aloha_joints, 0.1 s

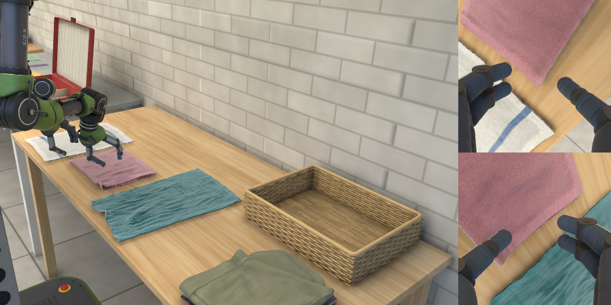R joints -33 -23 107 16 -83 53, 319 -78 99, 48 -4 -88, 79 -42 45, 48, tips 0 -33 145, 12 32 146, -12 32 146. L joints -30 -36 113 16 -78 47, 247 134 94, 48 4 -88, -80 -41 -45, 48, tips 0 33 146, 12 -32 147, -12 -32 147. Torso joints 820. Base. Camera -275 -1472 777, 58 71 -41, 78 -63 2
[-0.519, -0.628, 1.969, 0.286, -1.361, 0.827, 0.38, 0.000, 0.033, 0.146, 0.012, -0.032, 0.147, -0.012, -0.032, 0.147, -0.577, -0.401, 1.861, 0.283, -1.451, 0.933, 0.38, 0.000, -0.033, 0.145, 0.012, 0.032, 0.146, -0.012, 0.032, 0.146, 0.820, 0.000, 0.000, 0.000]

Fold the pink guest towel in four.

[-0.440, -0.593, 1.959, 0.391, -1.401, 0.880, 0.38, 0.000, 0.033, 0.146, 0.012, -0.032, 0.146, -0.012, -0.032, 0.147, -0.478, -0.323, 1.813, 0.393, -1.491, 0.971, 0.38, 0.000, -0.033, 0.145, 0.012, 0.032, 0.146, -0.012, 0.032, 0.146, 0.820, 0.000, 0.000, 0.000]
